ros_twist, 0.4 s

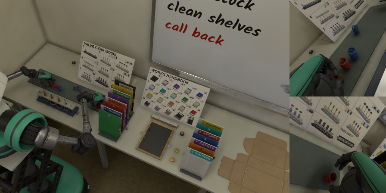R 538 -202 69, 0 1 -100, 97 -23 0, 47, tips 15 16 125, 24 78 125, 6 78 125, -10 40 66, -21 39 59. L 533 214 25, -3 -13 -99, -88 47 -4, 2, tips 18 -33 107, 19 -57 108, 7 -43 69, -10 -40 61, -21 -40 55. Base. Camera -273 -937 1576, 54 25 -80, 46 -89 3

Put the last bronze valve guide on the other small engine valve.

right_twist: {linear: {x: 0.000, y: 0.000, z: 0.000}, angular: {x: 0.00, y: 0.00, z: 0.00}}
right_gripper: {position: 0.046}
right_thumb: {thumb_x: 0.000, thumb_y: 0.000, thumb_z: 0.000}
right_index: {index_x: 0.000, index_y: 0.000, index_z: 0.000}
right_middle: {middle_x: 0.000, middle_y: 0.000, middle_z: 0.000}
right_ring: {ring_x: 0.000, ring_y: 0.000, ring_z: 0.000}
right_little: {little_x: 0.000, little_y: 0.000, little_z: 0.000}
left_twist: {linear: {x: -0.011, y: -0.032, z: 0.078}, angular: {x: 0.00, y: 0.00, z: 0.00}}
left_gripper: {position: 0.000}
left_thumb: {thumb_x: 0.000, thumb_y: 0.000, thumb_z: 0.000}
left_index: {index_x: 0.000, index_y: 0.000, index_z: 0.000}
left_middle: {middle_x: 0.000, middle_y: 0.000, middle_z: -0.007}
left_ring: {ring_x: 0.000, ring_y: -0.002, ring_z: -0.010}
left_little: {little_x: -0.001, little_y: -0.003, little_z: -0.005}
cmd_vel: {linear: {x: 0.000, y: 0.000}, angular: {z: 0.000}}
